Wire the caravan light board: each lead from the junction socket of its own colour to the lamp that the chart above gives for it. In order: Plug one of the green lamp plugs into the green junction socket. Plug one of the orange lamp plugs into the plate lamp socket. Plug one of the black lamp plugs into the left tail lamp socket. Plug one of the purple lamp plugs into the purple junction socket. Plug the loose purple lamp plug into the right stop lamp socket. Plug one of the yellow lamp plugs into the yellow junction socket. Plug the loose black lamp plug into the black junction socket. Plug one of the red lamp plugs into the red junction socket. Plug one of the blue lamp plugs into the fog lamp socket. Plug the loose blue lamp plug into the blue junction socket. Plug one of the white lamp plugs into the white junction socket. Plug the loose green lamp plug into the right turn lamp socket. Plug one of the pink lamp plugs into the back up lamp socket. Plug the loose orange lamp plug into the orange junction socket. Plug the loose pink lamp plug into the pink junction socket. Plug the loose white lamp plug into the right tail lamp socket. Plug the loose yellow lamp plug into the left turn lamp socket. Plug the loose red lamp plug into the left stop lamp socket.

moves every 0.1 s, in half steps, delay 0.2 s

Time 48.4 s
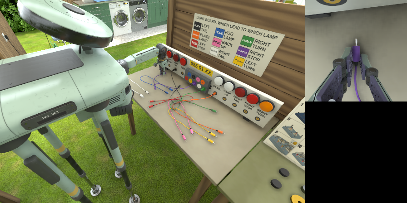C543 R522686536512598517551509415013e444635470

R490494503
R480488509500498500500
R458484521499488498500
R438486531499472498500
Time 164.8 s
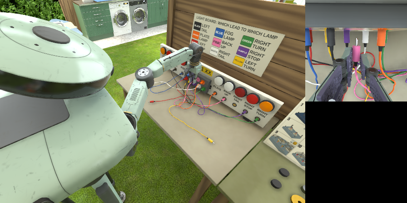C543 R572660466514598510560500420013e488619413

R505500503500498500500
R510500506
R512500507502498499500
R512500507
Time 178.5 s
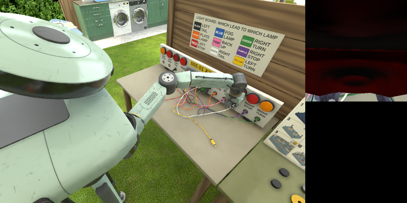C543 R627673414530592524561501420024e518618399

R457452464500512500500e456462515
R447464431501526502500e447466520
R445484401500540506500e451478519
R451496383498552509500e462486514
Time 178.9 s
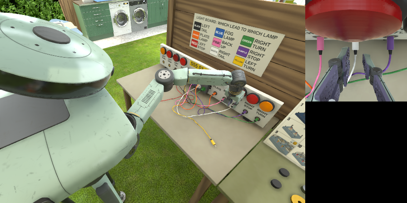C543 R623667411531592523558500419024e512613401

R456496377498558509500e473492509
R457496375500564508500e485500506
R460494376502568508500e495504503
R462496378503572510500e506506500
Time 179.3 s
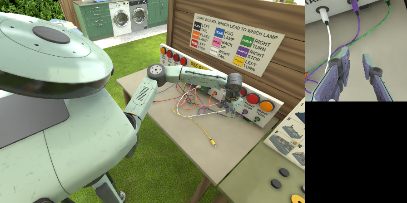C543 R612663387533594512527502404024e504609404

R463496380503572510500e515508496
R464496379502572508500e523508492
R464496377504572507500e532508488
R463494381506570507500e539504482
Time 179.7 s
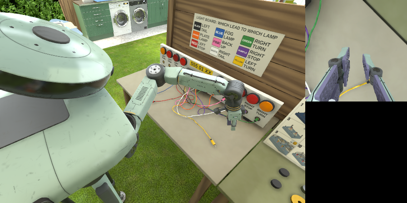C543 R604662365531595500484505401024e504610404

R462496378505570505500e547506475
R465496381505566505500e549504473
R464494379505562503500e555502465
R463496380505554503500e555496459
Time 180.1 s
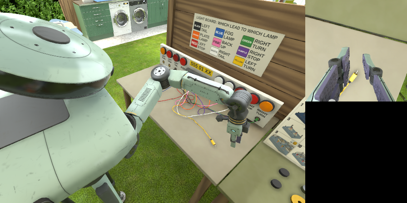C543 R595661337523597489433507426024e512611401

R463498381504548501500e556496454
R469502398504538499500e549494456
R475508418502526499500
R485514450500512500500
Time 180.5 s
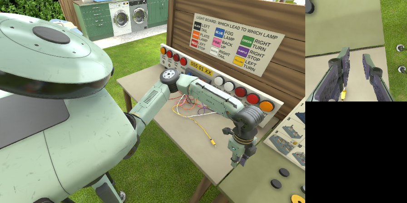C543 R588660312516598485409508459024e523610393

R493516475
R500510492498502501500
hold
R501500502500500500500
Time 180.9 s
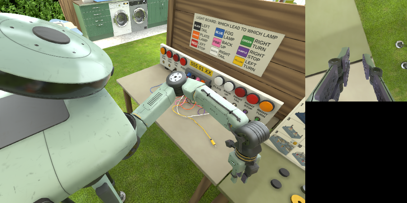C543 R584662300514598484405509471024e529610387

hold
hold
B502504500
B506510500
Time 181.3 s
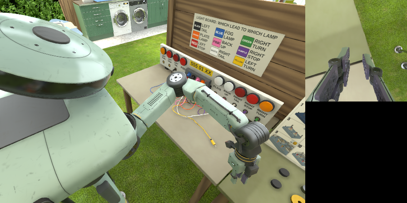C543 R584663300514598484405509471024e529611387

B511517500
R501500502 B516524500
B520530500
B522534500
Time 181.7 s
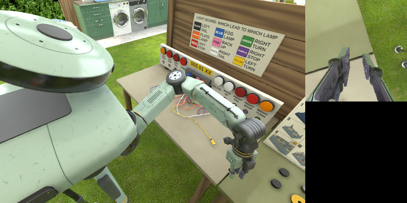C543 R584663304514598484405509471024e529610391

B525538500
B526540500
B528543500
B527542500
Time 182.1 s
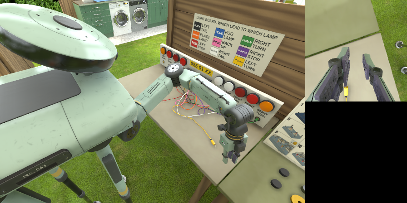C543 R583663323514598484405509471024e528611407

B526540500
B524537500
B522535500
B519530500
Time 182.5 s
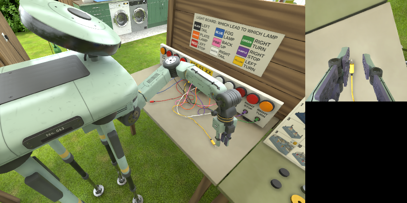C543 R582663343514598484405509471024e527611428

B515523500
B512517500
B507510500
hold
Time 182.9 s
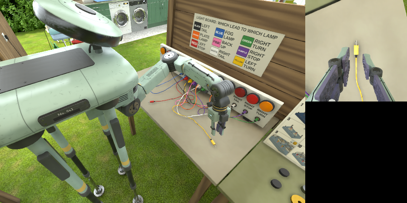C543 R581663356514598484405509471024e526611444

hold
hold
hold
hold
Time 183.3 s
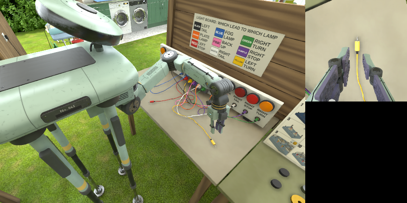C543 R581663359514598484405509471024e526611447

R500510500
R499522498
R499536498
R500542500
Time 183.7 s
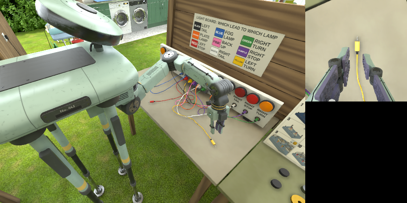C543 R581664359514598484405509471024e526611447

R500536500
R500524500
hold
hold
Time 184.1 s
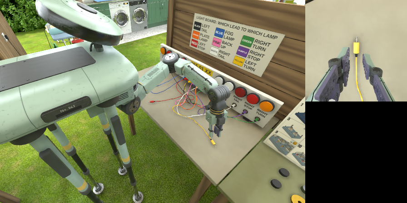C543 R581671359514598484405509471024e527615447

hold
R500518500e501500498
R502538499502498501500e506510498
R504550499e510520497
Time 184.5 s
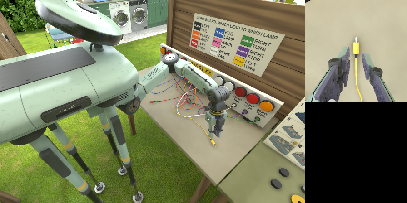C543 R581672359514598484405509471024e527616447

R506552498e508522500
R504544501e504518501
R502532501e502514501
R500518500e501508502
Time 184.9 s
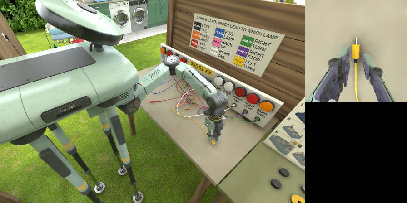C543 R582683359513598485405509471024e529619447

R501508502
hold
hold
R500504500500500500476
hold
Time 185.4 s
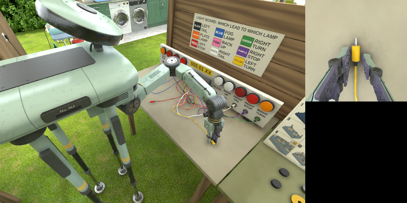C543 R582686359513598485405509471024e529620447

hold
hold
R500502500
hold
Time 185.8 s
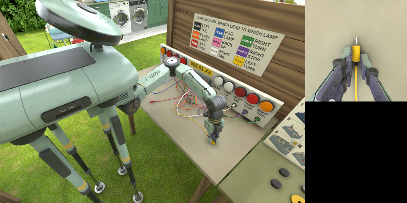C543 R582686359513598485405509471013e529621447

hold
hold
R500490500
R499474502
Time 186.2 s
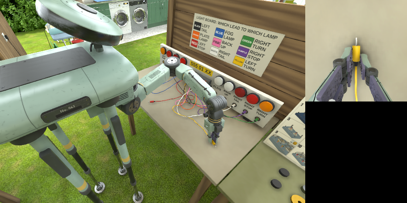C543 R582686359514598485405509471013e529621447

R495446514500498500500
R490426525500494500500e473462515
R484412541500488500500e457454526
R476416558498484501500e443460535
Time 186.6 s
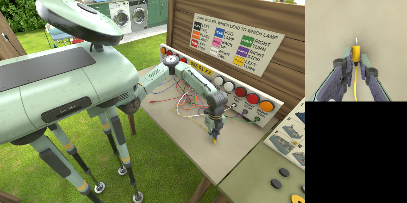C543 R582680360514598485405509470013e528619448

R469430578499480502500e430474547
R464446592499478502500e418482552
R462468599499476502500e411492554
R460482608501474502500e403500554
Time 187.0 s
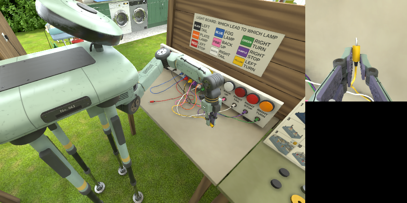C543 R577663372516598485409509460013e516610455

R458494608501474502500e401508548
R456498609499472502500e396512544
R457500606499470502500e396514537
R456502611498470501500e394512528
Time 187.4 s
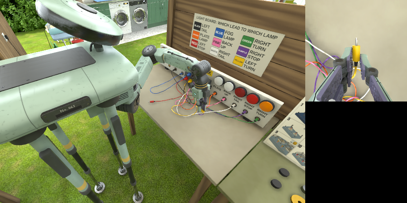C543 R567658396518598488419508442013e496610466

R459502606498470501500
R459500606498468501500
R457500606501466502500e407514508
R456500611501466502500e407510501
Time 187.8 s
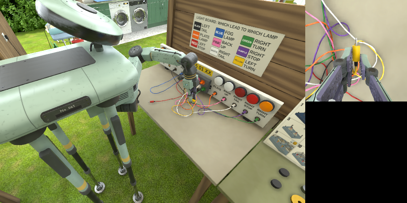C543 R558658419520597490434506426013e474614473

R458500608500466500500e412510496
R458500608498464501500e420514494
R458500608498464501500e425510490
R457500606498464501500e433510488
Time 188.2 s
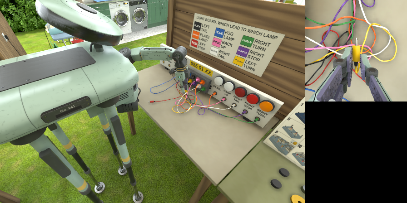C543 R550658442522597494454505411013e455617474

R458500608500464500500e441508486
R459500606500466500500e449506486
R459500606500466500500e455504487
R458500608499466498500e462504487
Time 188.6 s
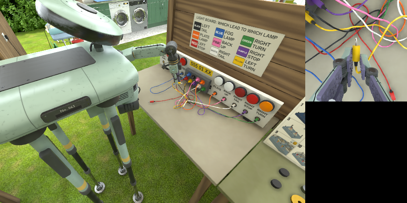C543 R541658464523597498479503402013e440620471

R457500606499466498500e466506488
R457500606500466500500e475502490
R458500608500466500500e481500492
R460500608502468499500e488500495
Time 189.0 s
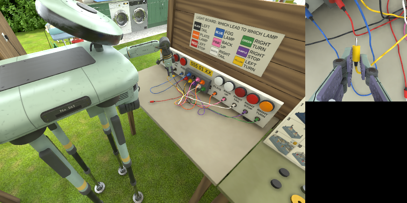C543 R532658487524597503503502400013e432621469

R457500606501470498500e493502498
R458500608499470498500
R456500611500470500500e507498502
R459502606502472499500e514496505
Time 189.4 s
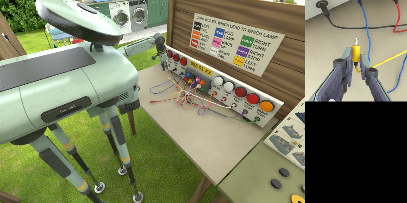C543 R523658509524597507526501403013e429622468

R458502608502474499500e519500508
R458504608502476499500e525502510
R462514607502478499500e535504514
R463526605502478499500e539510515
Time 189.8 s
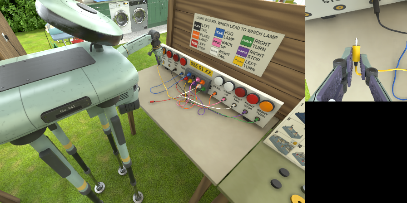C543 R514659532523597511544500410013e432622469

R478544588502482499500e539520515
R495558567502486499500e537530513
R517556549502490499500e540528512
R530540536e547520513
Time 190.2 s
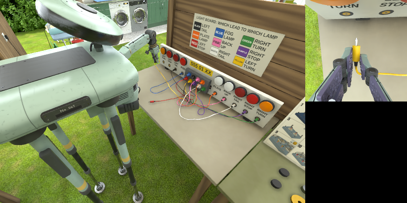C543 R507664550521597514556499417013e440624472

R529522524e539508508
R518512514
R510506506
R504502501502500499500
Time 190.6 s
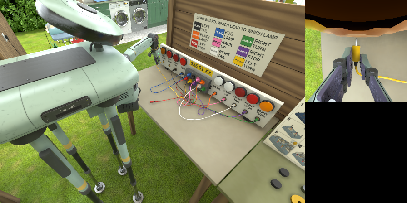C543 R511673558521597515559499420013e449628475

hold
hold
R503500505
R508500508
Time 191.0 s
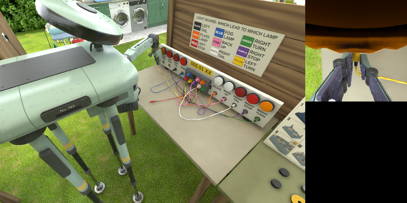C543 R513673559521596516560500420013e450628475

R513500509500498500500
R513500509501498498500
R511500510505500495500
R508500508508500492500
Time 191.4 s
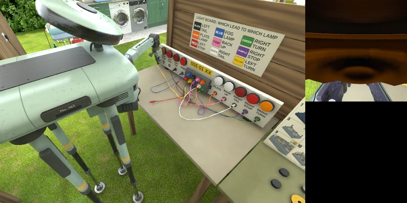C543 R514673561521596516560500420013e453628476

R508498506509500487500
R510494506511500485500
R510492506509500487500
R512494507
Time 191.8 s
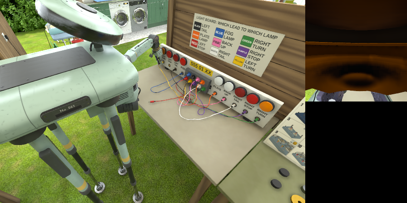C543 R516674562527594520560500420013e451630475

R514496507503500495500
R517498510
R519498510
R519498510
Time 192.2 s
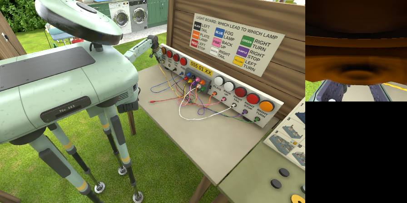C543 R517673563531592523560499420013e448632475

R519498508
hold
hold
R505498503
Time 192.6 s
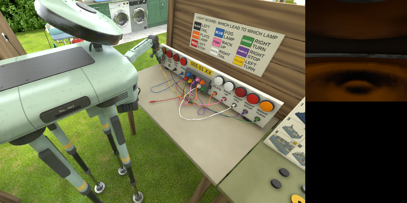C543 R518673563531592523560499420013e450632475

R496498499498500501500
R493498498
R495500497499500502511
hold
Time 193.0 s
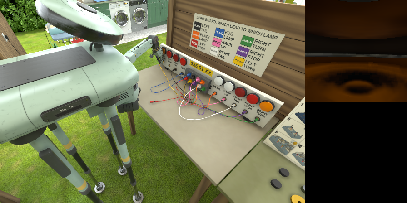C543 R518673563532592523560499420013e449632475

hold
hold
R500500500
hold
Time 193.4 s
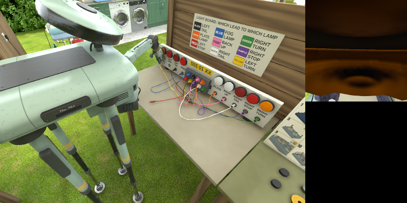C543 R518673563531592523560499420024e449632475

hold
R495486495e491486496
R487470489500502500500
R466456472500516500500
R452456450500532500500
R453470423499554502500e429496479
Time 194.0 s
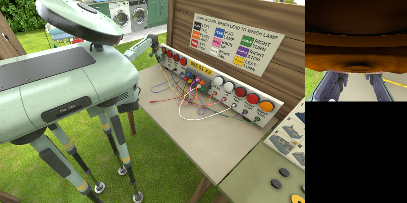C543 R516670562531592523560500420024e447630475

R469488403499570504500e435506480
R482500397500580506500e447512481
R486502398499586504500e463514487
R490502405499586504500e480512493
